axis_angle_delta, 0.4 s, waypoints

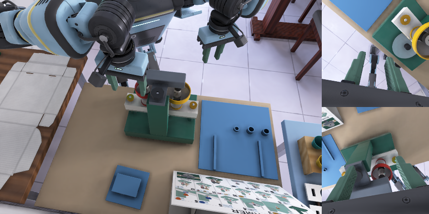R 520 -141 413, 0 0 -100, -59 -81 0, 70. L 452 166 344, 0 0 -100, -4 -100 0, 35. Base. Camera 859 -180 871, -47 18 -86, 38 93 -1

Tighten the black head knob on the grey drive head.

right position: 0.0 -6.9 0.8; rotation: -0.89 0.39 -0.26 0.2
left position: 0.0 -0.1 0.0; rotation: 0.45 0.24 -0.86 0.4
base: 0.0 0.0 0.0
